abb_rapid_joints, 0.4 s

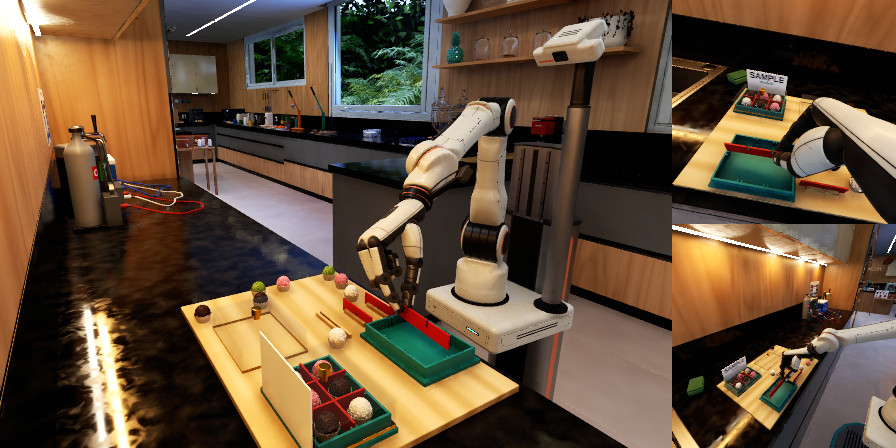R joints -28 -3 110 -12 31 36, 586 320 83, 6 44 -89, 100 -8 2, 0, tips 22 59 176, 25 76 178, 9 64 89, -14 60 80, -31 59 72. Torso joints 364. Camera 1005 894 425, -43 -86 -27, -89 45 0
MoveAbsJ [-27.7,-2.9,110.3,-12.1,31.4,36.2], vmax, fine, tool0;
g_MoveTo 0.0;
Set_thumb [22.1,58.6,176.2];
Set_index [24.8,75.9,177.9];
Set_middle [8.8,63.9,88.7];
Set_ring [-14.1,60.4,79.8];
Set_little [-31.0,59.4,72.5];
Set_torso [364.3];

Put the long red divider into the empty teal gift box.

MoveAbsJ [-27.7,-3.2,112.2,-11.0,27.9,36.1], vmax, fine, tool0;
Set_thumb [25.9,87.7,164.1];
Set_index [28.2,47.1,164.7];
Set_middle [8.8,63.9,88.5];
Set_ring [-14.7,60.1,80.2];
Set_little [-30.3,59.0,72.9];
